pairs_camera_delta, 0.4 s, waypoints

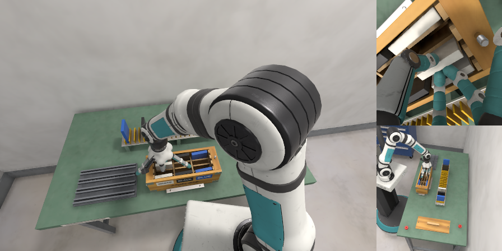R -111 169 757, 0 61 79, -14 -78 61, 12, tips 0 -14 147, 109 -35 133, 8 11 146, -8 12 146, -111 -36 131. Base. Camera 826, 0 -62 -79

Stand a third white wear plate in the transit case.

position x=+0 y=-2 z=-2 grip=-12 thumb thumb_x=+0 thumb_y=+16 thumb_z=-9 index index_x=-9 index_y=+3 index_z=+7 middle middle_x=-6 middle_y=-11 middle_z=-7 ring ring_x=+6 ring_y=-10 ring_z=-7 little little_x=+10 little_y=+3 little_z=+9 | base forward=+0 left=+0 turn_left=+0.0
